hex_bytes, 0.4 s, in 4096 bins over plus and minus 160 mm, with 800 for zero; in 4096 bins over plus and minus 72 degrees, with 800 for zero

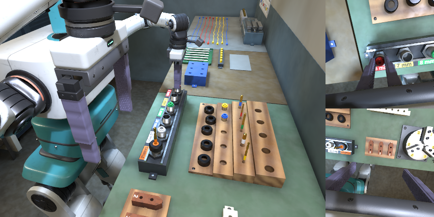R -97 253 313, 0 100 0, -25 0 -97, 128. L 55 481 883, 0 100 0, -23 0 -97, 24. Base. Camera 581, -1 57 82, 100 2 0

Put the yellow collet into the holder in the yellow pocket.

800800800800800800000800800800800800800B75800800800
